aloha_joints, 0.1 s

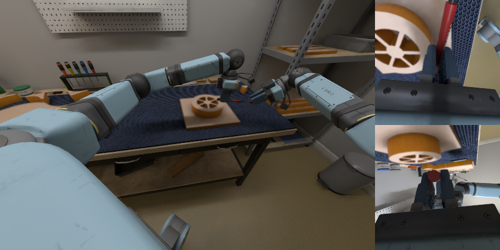R joints 83 -3 -72 34 -60 85 -85, 744 96 160, -33 69 -64, -88 -47 -5, 14. L joints 80 32 -71 83 80 -104 -14, 681 217 154, -2 2 -100, -89 -46 1, 9. Torso joints 235. Camera 136 49 462, 61 43 -66, 58 -81 0
[1.395, 0.564, -1.234, 1.454, 1.395, -1.821, -0.248, 0.10, 1.440, -0.060, -1.264, 0.590, -1.040, 1.480, -1.477, 0.15, 0.235]

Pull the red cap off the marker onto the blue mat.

[1.389, 0.588, -1.235, 1.442, 1.389, -1.811, -0.338, 0.00, 1.415, -0.040, -1.273, 0.613, -1.057, 1.398, -1.419, 0.00, 0.235]
